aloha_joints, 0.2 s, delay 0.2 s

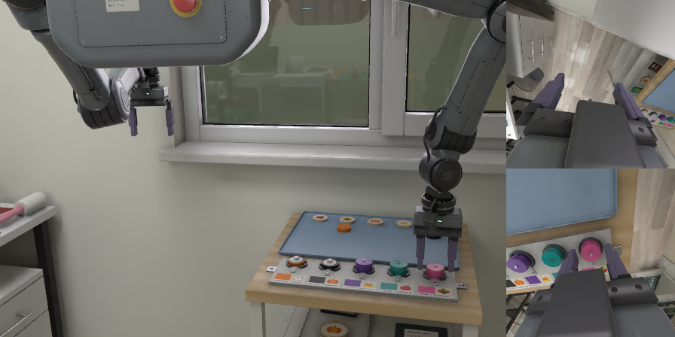R joints 48 74 -110 93 -29 -14 113, 250 -485 39, 0 0 -100, -15 -99 0, 52. L joints 34 -5 11 73 -32 -109 25, 599 229 264, 0 0 -100, 0 -100 0, 94. Torso joints 698. Base. Camera -943 -260 586, 95 13 -27, 12 -99 -4
[0.593, -0.090, 0.186, 1.282, -0.565, -1.906, 0.433, 1.00, 0.836, 1.286, -1.918, 1.627, -0.512, -0.240, 1.966, 0.55, 0.698, 0.000, 0.000, 0.000]

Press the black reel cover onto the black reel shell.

[0.596, -0.088, 0.186, 1.279, -0.565, -1.905, 0.433, 1.00, 0.879, 1.302, -1.883, 1.641, -0.588, -0.230, 1.973, 0.55, 0.698, 0.000, 0.000, 0.000]
